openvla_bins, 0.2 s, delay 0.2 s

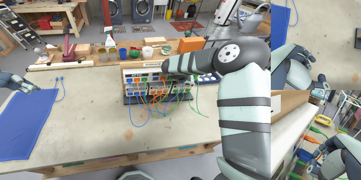R 286 -50 680, 3 24 97, 100 4 -3, 0, tips 12 30 91, 16 44 92, 5 37 55, -8 35 48. L -373 -2 438, 81 46 36, 44 -7 -90, 19, tips 14 -17 90, 14 -62 91, 5 -36 63, -9 -34 55. Base. Head -7 49. Camera 678, 0 -66 -75

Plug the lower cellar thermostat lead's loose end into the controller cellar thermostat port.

130 127 128 125 125 126 1 128 129 126 128 127 126 128 128 128 128 128 128 128 128 129 128 128 128 62 128 128 128 128 128 128 128 128 128 128 128 128 128 128 128 128 128
